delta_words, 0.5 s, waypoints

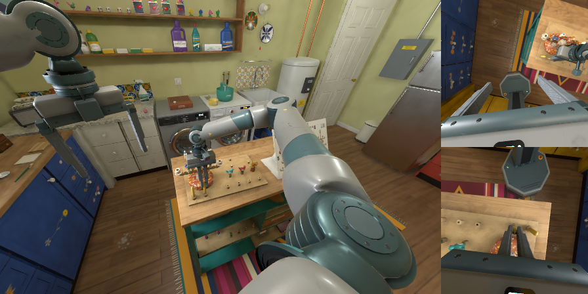R -79 577 479, 6 98 -20, -95 0 -30, 13. L -271 248 292, 0 100 0, 73 0 68, 128. Camera 678, 0 59 81, 100 0 0

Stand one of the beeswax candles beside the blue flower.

R left 73 up 103 away 34 cw 25 close 4 L right 0
